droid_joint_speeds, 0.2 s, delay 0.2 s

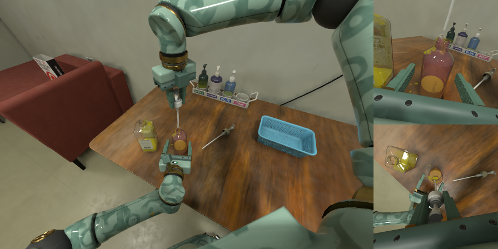R joints 131 25 -116 95 -90 92 -162, 504 -117 279, 0 0 -100, 27 -96 0, 30. L joints 44 10 -88 95 -29 -72 -72, 480 -106 76, 90 -41 -13, -42 -91 -2, 83. Torso joints 272. Base. Head -20 48. Camera 167 -27 555, 63 -23 -74, -34 -94 0

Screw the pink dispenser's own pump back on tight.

[0.00, 0.00, 0.00, 0.00, 0.00, 0.00, 0.00, 0.79, 0.06, -0.07, 0.02, -0.15, 0.00, 0.09, 0.02, 0.25, 0.000, 0.000, 0.000, 0.00, 0.00, 0.00]
